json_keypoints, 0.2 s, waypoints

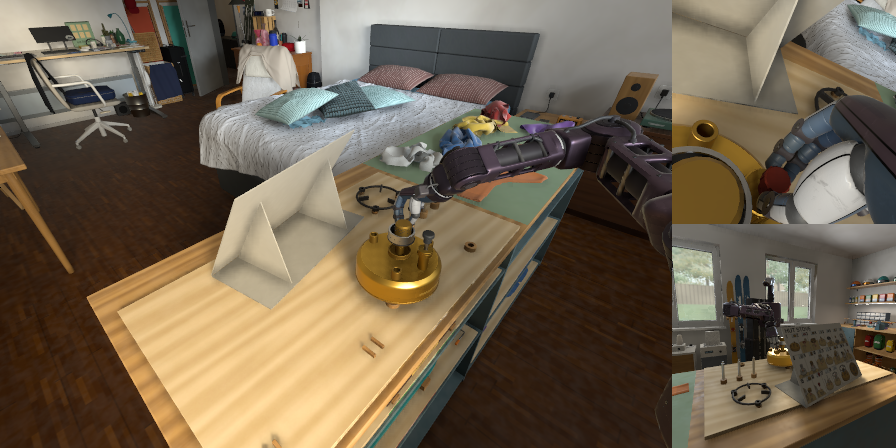R 422 -435 137, 14 11 -98, 62 -79 0, 13, tips 12 26 104, 20 52 105, 5 52 105, -9 35 47, -18 35 43. Base. Camera 418 204 573, 20 -79 -58, -97 -24 -1
{"arm": {"points": [404.5, -447.6, 255.0, 411.3, -421.8, 136.8, 431.9, -447.9, 137.0], "thumb": [12.1, 26.2, 104.3], "index": [19.8, 52.2, 104.7], "middle": [5.2, 51.8, 105.3], "ring": [-8.6, 35.4, 46.8], "little": [-18.3, 34.9, 42.7]}, "base": [0.0, 0.0, 0.000]}

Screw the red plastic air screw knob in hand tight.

{"arm": {"points": [404.8, -448.7, 255.6, 415.3, -427.8, 137.4, 428.0, -444.0, 137.5], "thumb": [13.1, 32.7, 102.8], "index": [19.2, 50.2, 104.2], "middle": [5.2, 49.3, 104.3], "ring": [-8.8, 35.2, 46.8], "little": [-18.0, 35.0, 42.6]}, "base": [0.0, 0.1, 0.001]}
